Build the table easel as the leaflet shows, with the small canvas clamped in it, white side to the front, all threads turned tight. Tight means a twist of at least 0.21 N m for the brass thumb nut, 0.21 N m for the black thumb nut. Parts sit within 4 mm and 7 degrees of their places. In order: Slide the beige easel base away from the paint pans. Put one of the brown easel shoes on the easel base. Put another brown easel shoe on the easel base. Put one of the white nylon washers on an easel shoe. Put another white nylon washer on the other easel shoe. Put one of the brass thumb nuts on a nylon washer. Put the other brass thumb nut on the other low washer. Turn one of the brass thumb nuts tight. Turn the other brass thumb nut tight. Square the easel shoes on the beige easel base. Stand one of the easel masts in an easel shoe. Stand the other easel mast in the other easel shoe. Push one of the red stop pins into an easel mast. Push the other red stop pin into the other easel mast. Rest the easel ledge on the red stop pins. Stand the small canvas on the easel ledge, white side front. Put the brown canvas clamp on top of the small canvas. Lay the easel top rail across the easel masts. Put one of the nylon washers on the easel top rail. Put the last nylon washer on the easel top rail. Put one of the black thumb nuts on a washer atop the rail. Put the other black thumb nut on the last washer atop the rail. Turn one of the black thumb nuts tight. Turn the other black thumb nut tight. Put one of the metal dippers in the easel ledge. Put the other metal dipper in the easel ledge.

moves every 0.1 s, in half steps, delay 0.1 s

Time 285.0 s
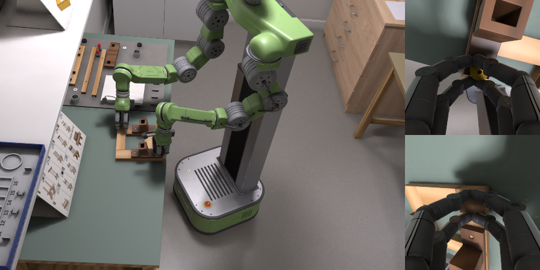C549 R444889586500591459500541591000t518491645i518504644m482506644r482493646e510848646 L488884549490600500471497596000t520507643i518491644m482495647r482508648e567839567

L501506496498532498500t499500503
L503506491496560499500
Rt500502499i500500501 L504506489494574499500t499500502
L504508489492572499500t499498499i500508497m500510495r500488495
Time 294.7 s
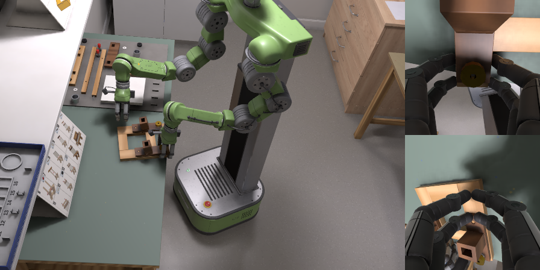C549 R444879590500591459500541591000t518492644i518506645m482509644r482493644e510847647 L493891557486599497481500598042t519529646i518472646m482472646r482529646e577844570

Rt500517491i500476485m500476487r500524486
Rt500509495i500486492m500486493r500514493
Rt500502500i500496499m500496499r500504499
Rt500497501i500503502m500502502r500498502
Rt500497501m500502501r500498501
hold
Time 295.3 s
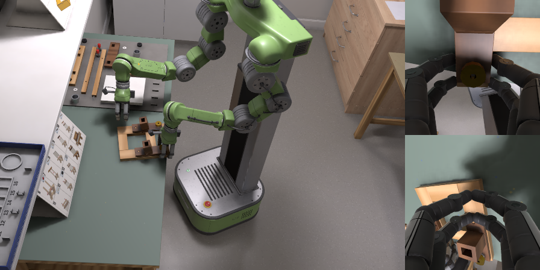C549 R444879590500591459500541591000t518493644i518506645m482507644r482495644e510847647 L493891557486599497481500598041t519529646i518472646m482472646r482529646e577844570

Rt500507497i500490495m500491495r500509495
Rt500517492i500477486m500478487r500522487
Rt500521488i500471480m500472482r500529481 L495498493500504500500
Rt500516491i500477485m500478487r500522486 L488498486500510500500
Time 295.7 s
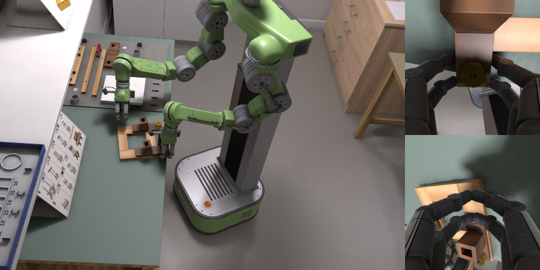C549 R444879590500591459500541591000t518494643i518504644m482506643r482496643e510847647 L493891557486599497482500598041t519529646i518472646m482472646r482529646e577844570

Rt500508496i500486493m500488494r500512494 L480498479500516502500
Rt500501499i500496499m500497499r500502499 L478498477500518502500
Rt500497501i500502502m500503502r500496502 L480498479500518500500
Rt500497501i500502501m500503501r500497501 L481498481500518500500
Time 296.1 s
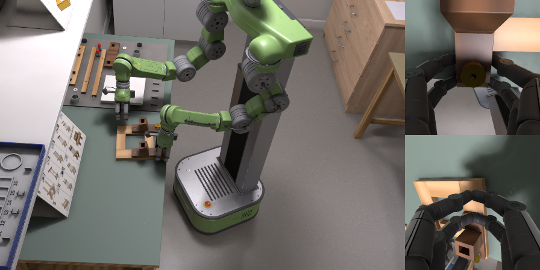C549 R444879590500591459500541591000t518493644i518505645m482507643r482495644e510847647 L489891553486599499493500600041t519529646i518472646m482472646r482529646e573844569

L486498486
Rt500505497i500493496m500492496r500508496 L495498495498506502500
Rt500515492i500479487m500479488r500522488
Rt500521488i500471480m500471482r500529481 L502498502500500500500
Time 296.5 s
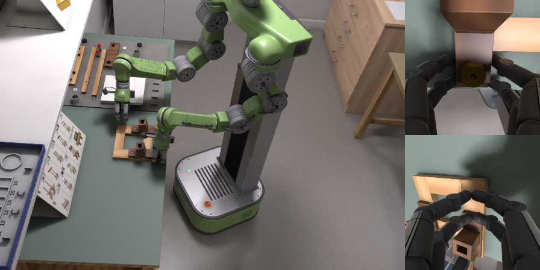C549 R444879590500591459500541591000t518492644i518505644m482507643r482494643e510847647 L487891550485599500500500600041t519529646i518471646m482472646r482529646e570843568

Rt500515491i500478486m500478487r500522486
Rt500508496i500487493m500487494r500513493
Rt501500500i500497499m500497500r500503499
Rt500496502i500503502m500503502r500497502
Rt500497501i500503502m500503501r500497501
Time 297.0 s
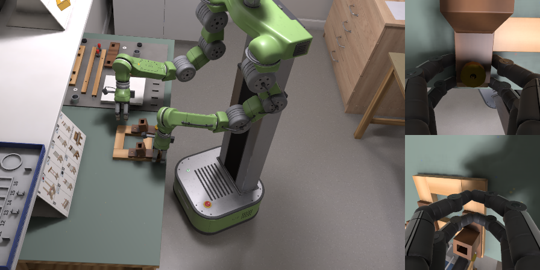C549 R444879590500591459500541591000t518493643i518505644m482507644r482495644e510847647 L487891550486599500500500600041t519529646i518472646m482472646r482529646e570843568

L502496502
Rt500506497i500492496m500492496r500508496
Rt500516492i500478487m500478488r500522488
Rt500522488i500470479m500471481r500529481
Rt500516492i500477486m500478487r500522487
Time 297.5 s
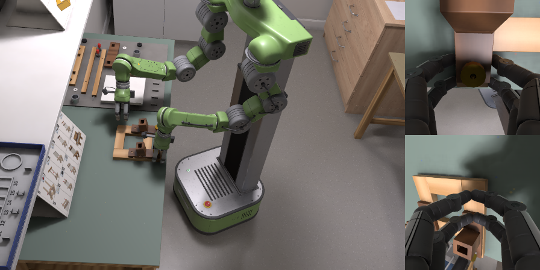C549 R444879590500591459500541591000t518493643i518504644m482506643r482495643e510847647 L487891550486599500499500600041t519529646i518472646m482472646r482529646e570843568

Rt500508496i500487493m500487494r500513493
Rt500501500i500496499m500497499r500503499
Rt500496501i500502501m500503501r500497501
Ri500502501m500503501r500497501
hold
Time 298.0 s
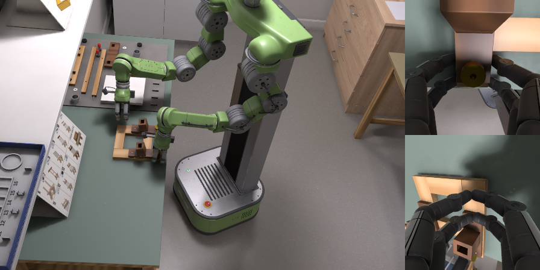C549 R444879590500591459500541591000t518492644i518506645m482508644r482494644e510847647 L487891550486599500499500600041t519529646i518472646m482472646r482529646e570843568

Rt500503499i500496498m500495499r500504499
Rt500514494i500482490m500482491r500518491
Rt500522489i500471481m500471482r500529482
Rt500519490i500474483m500474484r500526484 Lt500479493i500529489m500529489r500470489
Rt500511494i500483490m500483491r500517491 Lt500490498i500514497m500514497r500486497
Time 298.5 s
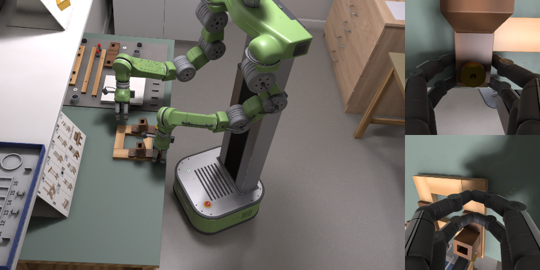C549 R444879590500591459500541591000t518494643i518504644m482506643r482496643e510847647 L487891550486599500499500600041t519529646i518472646m482472646r482529646e570843568

Rt500503498i500492497m500493497r500507497 Lt500501500i500500501m500500501r500500501
Rt500497501i500501501m500502501r500498501 Lt500501500i500499500m500499500r500501500
Ri500502501m500502501r500498501 L502498502t500502500i500499500m500499500r500501500
Li500498499m500499499r500502499
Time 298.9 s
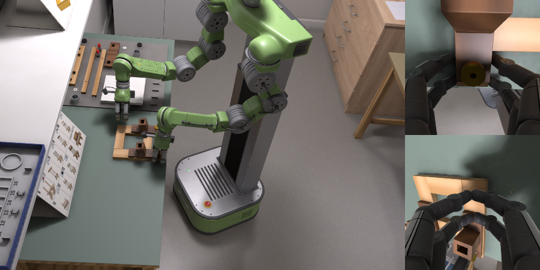C549 R444879590500591459500541591000t518492644i518505645m482508644r482494644e510847647 L487891550486599500500500600046t519531646i518469647m482470647r482532647e570843568

Rt500501500i500499500m500499500r500501500 Lt500503499i500497499m500497499r500503499
Rt500511495i500484492m500486492r500514492 Lt500506500i500492500m500492500r500507500
Rt500520489i500472482m500474483r500526483 Li500494500m500493500r500505500
Rt500520488i500472480m500473482r500527481
Rt500513493i500481489m500483490r500517490
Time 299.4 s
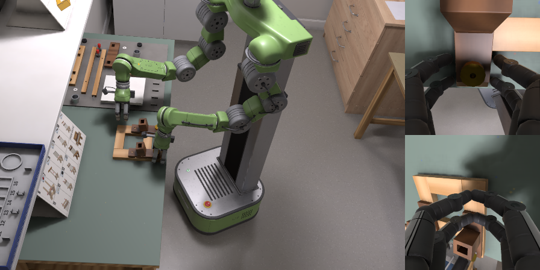C549 R444879590500591459500541591000t518494644i518504644m482506643r482496643e510847647 L487891551486599500500500600057t519537646i518463647m482464646r482537646e570843568

Rt501505498i500491496m500492497r500508497 L504480499
Rt501498501i500501501m500502502r500497502 L508454501
Rt500497501i500502501m500503502r500497502 L510438500
Rt500498500r500497501 L512436500
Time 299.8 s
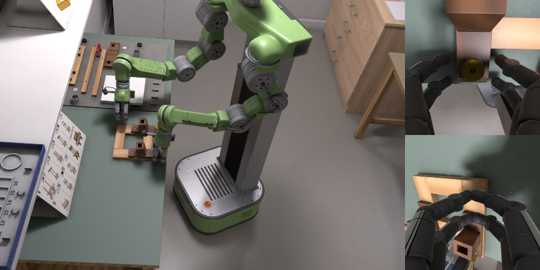C549 R444879590500591459500541591000t518493644i518505645m482507644r482495644e510847647 L487887550485599500500500600059t519538646i518462646m482462646r482538646e570842568

Rt500500499i500499499m500500499r500500499 L508454501
Rt500511495i500485492m500485493r500515492 L504480501
Rt500520489i500473482m500473483r500527483
Rt500521488i500472481m500473482r500528482
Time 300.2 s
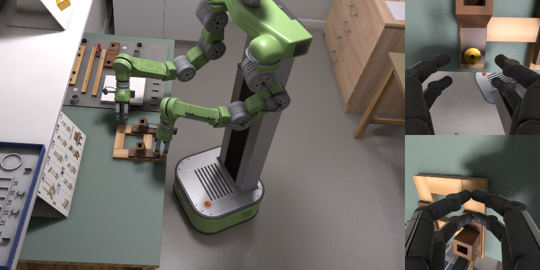C549 R444879590500591459500541591000t518492644i518505644m482507644r482494643e510847647 L489878551485599500500500600059t519538646i518462646m482462646r482538646e570838568

Rt500513493i500481489m500482490r500518490
Rt500505498i500491496m500492497r500508497
Rt500498501i500501501m500502501r500498501
Rt500497500i500502501m500503501r500497501
Rt500498500
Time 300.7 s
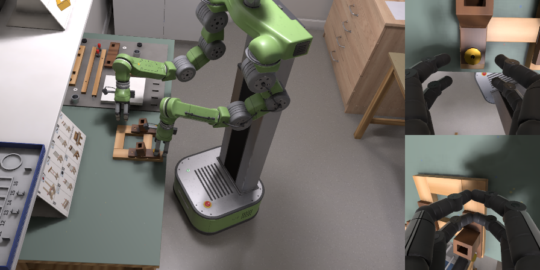C549 R444879590500591459500541591000t518492644i518505645m482507644r482494644e510847647 L489878551486599500500500600059t519538646i518462646m482462646r482538646e570838568

Rt500501499i500498499m500499499r500502499
Rt500512495i500484491m500484492r500516492
Rt500521489i500472482m500472483r500528483
Rt500520489i500473482m500473483r500527483
Rt500512494i500481490m500482491r500518490
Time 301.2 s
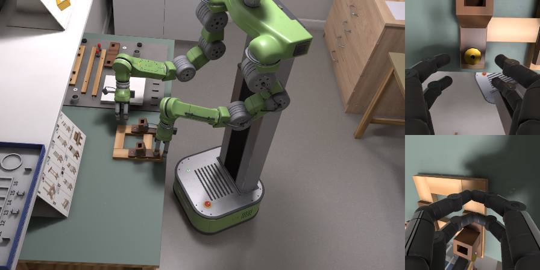C549 R444879590500591459500541591000t518494643i518504644m482506643r482496643e510847647 L489878550486599500500500600059t519538646i518462646m482462646r482538646e570838568

Rt500505498i500491496m500492497r500508497
Rt500498501i500501501m500502501r500498501
Rt500497501i500502501m500503501r500497501
hold
hold
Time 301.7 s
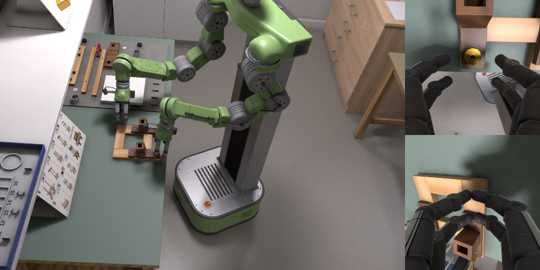C549 R444879590500591459500541591000t518491645i518507645m482509644r482493644e510847647 L489878550486599500500500600059t519538646i518462646m482462646r482538646e570838568

Rt500510495i500486492m500486493r500514493
Rt500519490i500474484m500474485r500526485
Rt500521487i500471480m500471481r500529481
Rt500513493i500480489m500481490r500519489
Rt500506497i500490496m500491496r500509496
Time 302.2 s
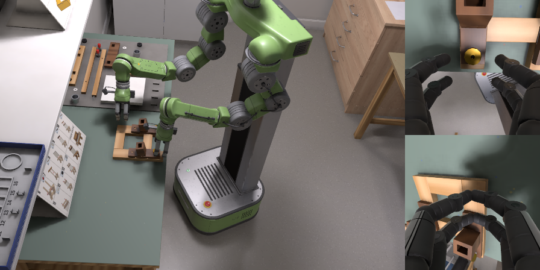C549 R444879590500591459500541591000t518494643i518505644m482506643r482496643e510847647 L489878550486599500500500600059t519538646i518462646m482462646r482538646e570838568

Rt500499501i500500501m500501501r500499501
Rt500497501i500502501m500503501r500497501
Rm500502501
hold
Rt500508497i500490495m500490496r500510496
Rt500517491i500477486m500477487r500523487
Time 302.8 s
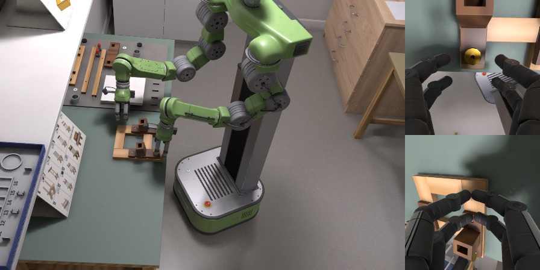C549 R444879590500591459500541591000t518491644i518506645m482509644r482493644e510847647 L489878550486599500500500600059t519538646i518462646m482462646r482538646e570838568

Rt500522488i500470480m500470481r500529481
Rt500514493i500480489m500480489r500519489
Rt500506497i500490495m500490495r500509495
Rt500499501i500500501m500500501r500499501
Rt500497500i500502501m500502501r500497501
Rt500498500m500502501
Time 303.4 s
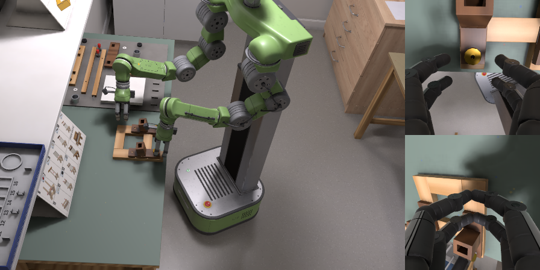C549 R444879590500591459500541591000t518493645i518505645m482507644r482494644e510847647 L489878550486599500500500600059t519538646i518462646m482462646r482538646e570838568

hold
Rt500510496i500486493m500486493r500514493
Rt500520490i500474483m500474484r500526484
Rt500522488i500471480m500471481r500529481
Rt500513493i500480488m500481489r500519489
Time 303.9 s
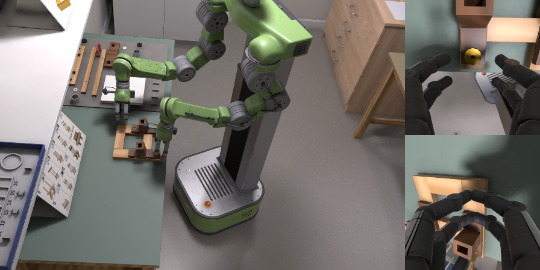C549 R444879590500591459500541591000t518494644i518504644m482506644r482496643e510847647 L489878550486599500500500600059t519538646i518462646m482462646r482538646e570838568

Rt500506497i500490495m500490495r500509496
Rt500499500i500500501m500500501r500499501
Rt500497500i500502501m500502501r500497501
Rt500498500m500502501
Rt500499500
Rt500510496i500486493m500486493r500514493
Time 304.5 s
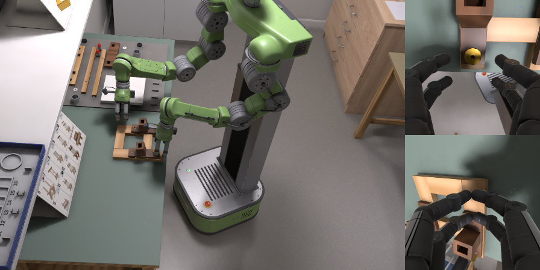C549 R444879590500591459500541591000t518491644i518506645m482509645r482493644e510847647 L489878550486599500500500600059t519538646i518462646m482462646r482538646e570838568

Rt500519490i500474484m500474484r500526485
Rt500522488i500471480m500471481r500529481
Rt500514493i500480488m500481489r500519489
Rt500506497i500490495m500490495r500509496
Rt500499500i500500501m500500501r500499501
Rt500497501i500502501m500502501r500497502
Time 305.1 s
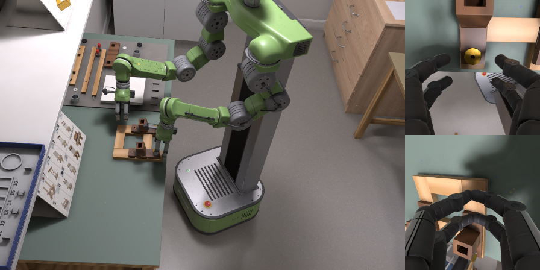C549 R444879590500591459500541591000t518494644i518505644m482507644r482496643e510847647 L489878550486599500500500600059t519538646i518462646m482462646r482538646e570838568

Rr500497501
Rt500499500
Rt500507497i500490495m500490495r500510495
Rt500517491i500477486m500477487r500523487
Rt500522488i500470480m500471481r500529481
